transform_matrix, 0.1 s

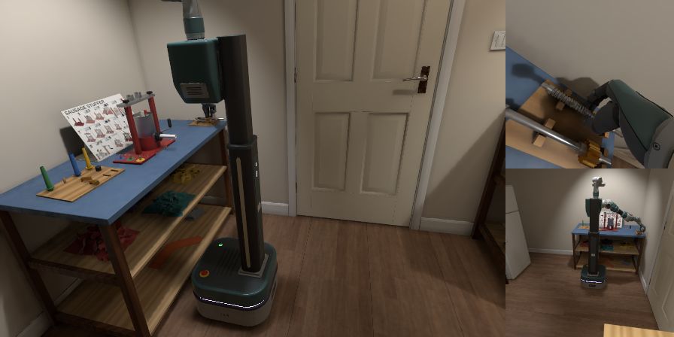R 396 -745 791, 0 0 -100, -1 -100 0, 14, tips 15 31 124, 24 60 126, 6 60 125, -10 40 66, -21 39 60. Base. Camera -496 1119 1349, 28 -86 -43, -96 -27 -7
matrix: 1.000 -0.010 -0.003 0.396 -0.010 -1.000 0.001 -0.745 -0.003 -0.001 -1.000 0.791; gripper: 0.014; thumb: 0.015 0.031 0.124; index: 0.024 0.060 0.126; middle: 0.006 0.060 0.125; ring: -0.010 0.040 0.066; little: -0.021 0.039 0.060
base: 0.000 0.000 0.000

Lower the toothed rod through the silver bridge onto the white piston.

matrix: 1.000 -0.010 -0.003 0.396 -0.010 -1.000 0.002 -0.745 -0.003 -0.002 -1.000 0.791; gripper: 0.000; thumb: 0.015 0.032 0.124; index: 0.024 0.057 0.125; middle: 0.006 0.059 0.125; ring: -0.010 0.040 0.067
